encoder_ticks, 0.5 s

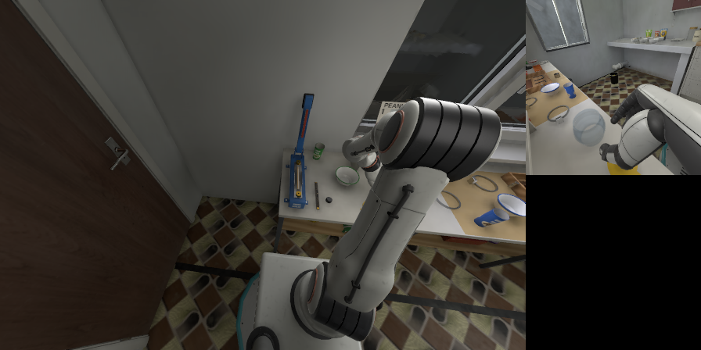R joints 15 24 115 140 -76 28, 503 -353 961, 33 -55 -77, -85 -53 1, 30, tips 21 31 177, 22 102 178, 9 62 106, -14 57 94, -30 55 85. Torso joints 529. Base. Camera 16 164 1589, 61 7 -79, 11 -99 0
2224,2318,3352,3640,1179,2365,30,21,31,177,22,102,178,9,62,106,-14,57,94,-30,55,85,529,0,0,2048

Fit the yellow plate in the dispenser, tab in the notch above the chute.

2225,2318,3352,3640,1179,2364,29,21,31,177,22,102,178,9,62,106,-14,57,94,-30,55,85,529,-2,70,2053
